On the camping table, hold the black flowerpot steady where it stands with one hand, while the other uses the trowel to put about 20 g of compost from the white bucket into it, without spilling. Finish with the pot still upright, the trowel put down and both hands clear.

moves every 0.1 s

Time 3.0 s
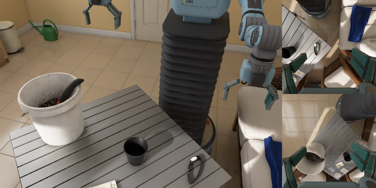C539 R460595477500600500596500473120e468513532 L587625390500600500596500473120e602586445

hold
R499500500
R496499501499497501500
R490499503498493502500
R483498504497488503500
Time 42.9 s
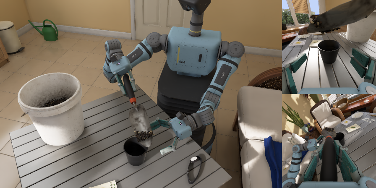C539 R488647435535544417411544486030e460676507 L513679395409525468466500594120e586690465

L492508498
L489511496
L487513495
L486515495
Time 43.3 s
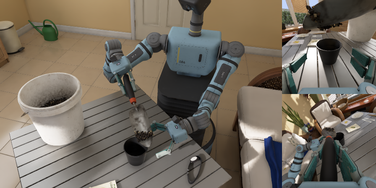C539 R488647435535544417411544486030e460676507 L509684394408524468467500594120e585688464

L485514495
L484513495
L483510494499500500500
L482509494
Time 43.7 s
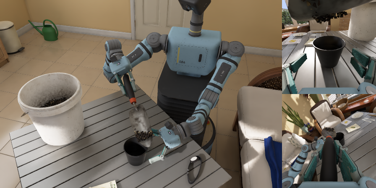C539 R488647435535544417411544486030e460676507 L502689391408524468467500594120e583683462

L483507494
L485506495
L489505496
L493504497
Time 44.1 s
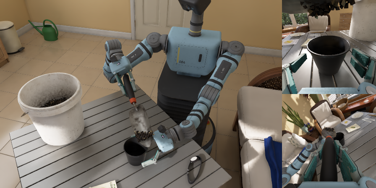C539 R488647435535544417411544486030e460676507 L495691389408523468467500595120e581673458

L497502498500499499500
L499500499
hold
L500499500500500500460
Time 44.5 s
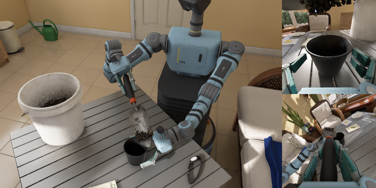C539 R488647435535544417411544486030e460676507 L494692389409524468467500594120e580671457

L500499500500500500460
L500500500500500500460
L500500500500500500469
hold
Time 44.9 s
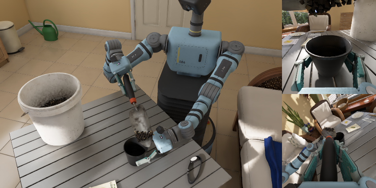C539 R488647435535544417411544486030e460676507 L494692389409524468467500594085e580670457

hold
hold
L501500500500500500491
hold
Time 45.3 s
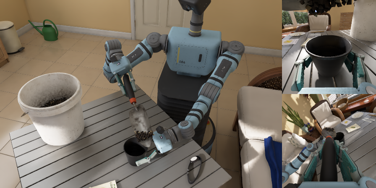C539 R488647435535544417411544486030e460676507 L494692389409524468467500594084e580670457

hold
hold
R500500500501501498500
R499501499502502497500
R499501498505502495500
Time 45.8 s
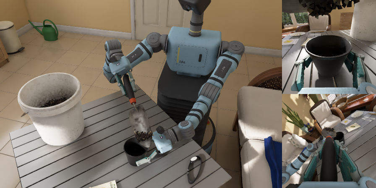C539 R487647435535545418412546488030e461676507 L494692389409524468467500594084e580670457

R498502497507503493500
R497502497508505491500
R497502496509506490500
R498501496509506489500
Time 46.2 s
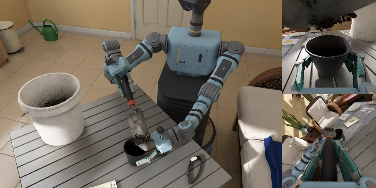C539 R486649433536550421418557499030e462674503 L494692389409524468467500594084e580670457

R498501495509506488500
R499500496508506488500
R499498496507506489500
R500498496507507489500
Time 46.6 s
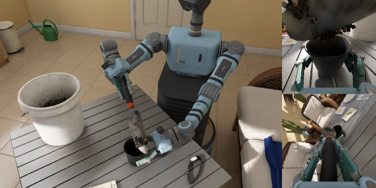C539 R486649432538554425429569513030e464673499 L494692389409524468467500594084e580670457

R500498495507507488500
R500497496507508488500
R499496496507508488500
R499496496507508489500
